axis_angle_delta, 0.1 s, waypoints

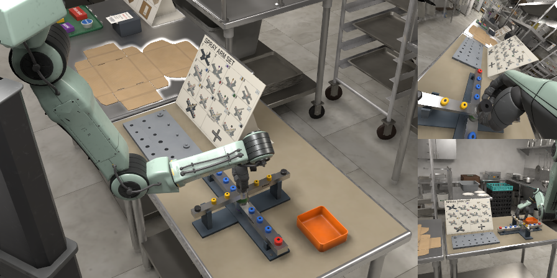R 444 -296 131, 0 0 -100, 78 63 0, 28, tips 20 31 148, 31 79 150, 8 79 150, -14 51 67. Base. Camera -636 -864 1265, 66 42 -62, 50 -86 -4

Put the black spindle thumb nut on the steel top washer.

position: 0.0 -0.1 -0.7; rotation: -0.83 -0.41 -0.37 0.1; gripper: 1.4; thumb: 0.2 1.8 -0.5; index: -0.1 -1.0 -0.3; middle: -0.1 -0.9 -0.4; ring: 0.0 0.0 0.0
base: 0.0 0.0 0.0
